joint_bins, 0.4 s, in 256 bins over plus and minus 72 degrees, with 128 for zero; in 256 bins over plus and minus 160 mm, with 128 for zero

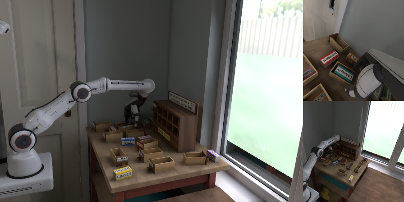R joints -8 48 47 -9 116 -136, 685 182 50, -5 -14 -99, -29 95 -12, 38, tips 21 25 176, 21 107 178, 9 62 104, -14 55 91, -31 56 84. Torso joints 373. Base. Camera 188 -1279 600, 39 89 -25, 92 -39 3

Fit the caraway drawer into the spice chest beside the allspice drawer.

128 128 130 129 126 128 71 128 128 128 128 128 128 128 128 128 127 129 129 128 128 128 128 128 128 128
